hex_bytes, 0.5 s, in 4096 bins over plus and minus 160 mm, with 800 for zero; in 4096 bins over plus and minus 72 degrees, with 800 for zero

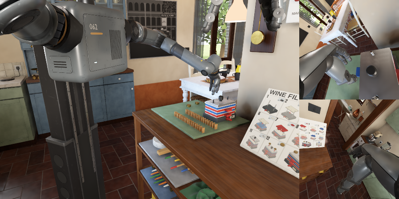R 172 -22 400, 0 100 0, 90 0 -43, 96, tips 17 -13 122, 29 106 123, 6 107 125, -18 107 121. L 404 332 1189, -9 100 2, -48 -3 -87, 46, tips 17 -15 124, 26 -78 125, 6 -78 125, -15 -79 121. Base. Camera 499, -1 30 95, 100 3 0

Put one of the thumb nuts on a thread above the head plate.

8008008008008008000008008008008008008008008008008008008003C8393A877EA8167BD835800800800800800800800800800800800800800800800
